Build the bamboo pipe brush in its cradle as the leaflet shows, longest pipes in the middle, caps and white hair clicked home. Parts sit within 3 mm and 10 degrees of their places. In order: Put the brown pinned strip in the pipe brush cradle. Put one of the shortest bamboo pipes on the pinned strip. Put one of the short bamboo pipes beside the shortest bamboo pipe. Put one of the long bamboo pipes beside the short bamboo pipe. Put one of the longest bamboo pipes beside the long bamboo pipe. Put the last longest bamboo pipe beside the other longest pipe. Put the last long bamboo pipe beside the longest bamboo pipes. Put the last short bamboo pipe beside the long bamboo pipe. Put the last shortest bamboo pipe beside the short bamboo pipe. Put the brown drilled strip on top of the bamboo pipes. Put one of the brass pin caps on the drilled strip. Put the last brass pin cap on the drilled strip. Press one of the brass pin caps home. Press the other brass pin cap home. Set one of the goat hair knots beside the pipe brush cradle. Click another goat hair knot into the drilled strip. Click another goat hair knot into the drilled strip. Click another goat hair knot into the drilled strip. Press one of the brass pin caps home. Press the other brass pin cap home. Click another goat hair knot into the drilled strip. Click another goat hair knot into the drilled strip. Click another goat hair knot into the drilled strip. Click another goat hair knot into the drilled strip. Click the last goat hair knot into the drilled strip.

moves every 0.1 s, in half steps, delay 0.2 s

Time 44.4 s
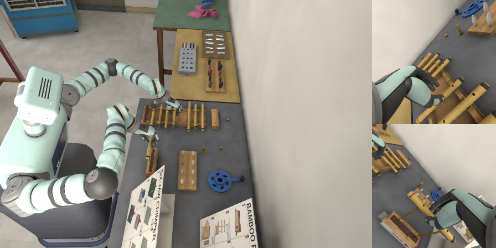C552 R473720398505600495600495497008t513529604i517550605m503550605e447669326 L497751464500600500400500502019t513476604i518445605m503445605e413712508

R498506496
hold
hold
hold
R497510498501500498500
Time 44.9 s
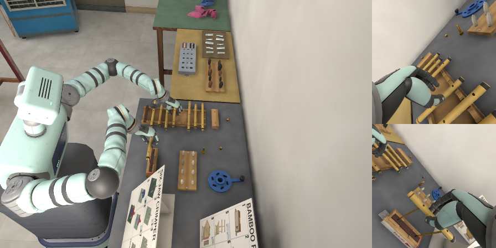C552 R473722398505600495600495497008t513529604i518550605m503550605e448670326 L497751464500600500400500502019t513476604i518445605m503445605e413712508

R497524498504498498500
R497542498
R497554498
R497560498
R498562499
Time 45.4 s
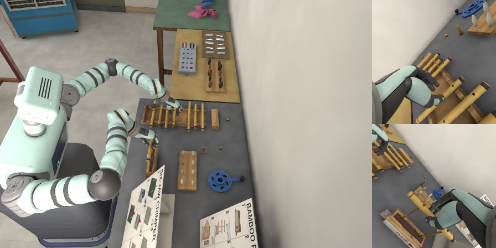C552 R473728398506600496600494498008t513529604i518550605m503550605e449673326 L497751464500600500400500502019t513476604i518445605m503445605e413712508

R498564499
R497562498e513552506
R497550498
R498536496
R497518498
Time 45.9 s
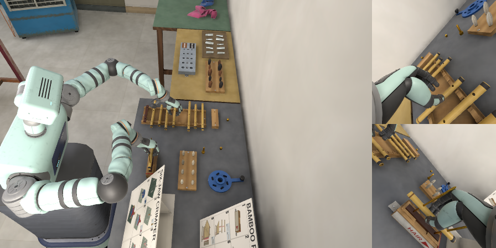C552 R473746398506600496600494498008t513529604i518550605m503550605e452684328 L497751464500600500400500502019t513476604i518445605m503445605e413712508

R497504498
hold
hold
Rt501508498i500494498m500497499
Rt500503499i500498499m500499499
Rt500499500i500501500m500501500
